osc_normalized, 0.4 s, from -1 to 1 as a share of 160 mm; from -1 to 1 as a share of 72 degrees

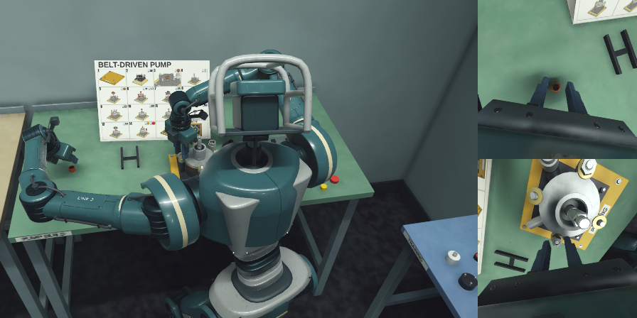R 418 -3 105, 1 0 -100, -97 -24 0, 27. L 623 326 56, 33 -38 -86, -76 -65 0, 34. Base. Camera -550 465 1082, 59 -44 -68, -54 -84 7

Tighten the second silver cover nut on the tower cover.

[0.000, -0.001, -0.004, -0.001, 0.000, 0.354, 0.51, 0.000, 0.000, 0.000, 0.000, 0.000, 0.000, 0.38, 0.000, 0.000, 0.000]
